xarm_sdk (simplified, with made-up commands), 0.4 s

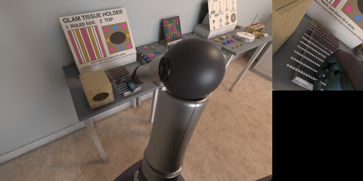R 500 -162 27, 6 -1 -100, 99 -15 6, 0, tips 18 36 106, 18 58 108, 6 43 74, -10 40 66, -21 39 59. Base. Camera 10 109 579, 59 -38 -71, -54 -84 0
arm.set_servo_cartesian([499.8, -161.8, 26.8, 176.4, 0.1, 81.3])
arm.set_gripper_position(0)
arm.move_thumb(17.9, 36.3, 105.9)
arm.move_index(18.3, 57.9, 108.3)
arm.move_middle(6.4, 43.2, 73.7)
arm.move_ring(-9.6, 39.9, 65.7)
arm.move_little(-21.4, 39.1, 59.4)
base.move(0.0, 0.0, 0.0)

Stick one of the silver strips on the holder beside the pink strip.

arm.set_servo_cartesian([499.5, -161.4, 24.3, 176.6, -0.1, 81.2])
arm.move_thumb(16.9, 36.4, 106.8)
arm.move_index(18.6, 57.2, 108.2)
arm.move_middle(6.3, 43.2, 73.9)
arm.move_little(-21.0, 39.2, 59.0)
base.move(-0.1, -0.1, 0.0)
